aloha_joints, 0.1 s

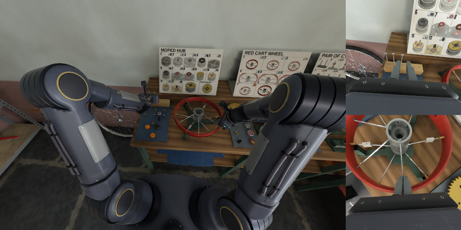R joints -27 32 -48 112 48 37 -113, 475 -216 79, 29 32 -90, 85 -52 9, 2. L joints -10 31 -6 113 -149 27 141, 607 187 152, 86 1 -52, 2 -100 1, 16. Torso joints 480. Base. Head 5 52. Camera 48 7 679, 61 5 -79, 9 -100 0
[-0.178, 0.541, -0.108, 1.981, -2.600, 0.475, 2.461, 0.14, -0.473, 0.555, -0.834, 1.960, 0.840, 0.641, -1.972, 0.02, 0.480, 0.000, 0.000, 0.000, 0.087, 0.906]

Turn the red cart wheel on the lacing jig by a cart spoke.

[-0.028, 0.640, 0.022, 1.891, -2.668, 0.508, 2.429, 0.14, -0.472, 0.554, -0.838, 1.962, 0.834, 0.642, -1.974, 0.00, 0.480, 0.000, 0.000, 0.000, 0.087, 0.906]
